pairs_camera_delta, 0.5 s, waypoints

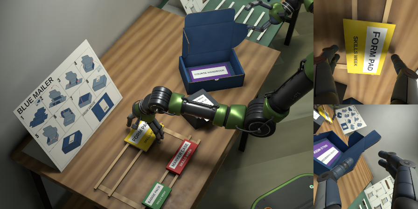R 384 -360 1881, -99 15 -2, -13 -94 -31, 59, tips 0 -39 145, 12 37 146, -12 38 146. L -48 102 1759, 1 64 76, -87 -37 33, 124, tips 0 71 145, 12 -70 146, -12 -70 147. Base. Camera 1444, 0 -65 -76

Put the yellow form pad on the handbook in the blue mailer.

R: position x=+0 y=+0 z=+0 rotation rx=-0.1 ry=-0.1 rz=+0.0 grip=+1 thumb thumb_x=+0 thumb_y=+0 thumb_z=+0 index index_x=+0 index_y=+0 index_z=+0 middle middle_x=+0 middle_y=+0 middle_z=+0 | L: position x=+0 y=+5 z=+6 rotation rx=+0.0 ry=-0.1 rz=+0.1 grip=+1 thumb thumb_x=+0 thumb_y=+0 thumb_z=+0 index index_x=+0 index_y=+0 index_z=+0 middle middle_x=+0 middle_y=+1 middle_z=+0 | base forward=+0 left=+0 turn_left=+0.0
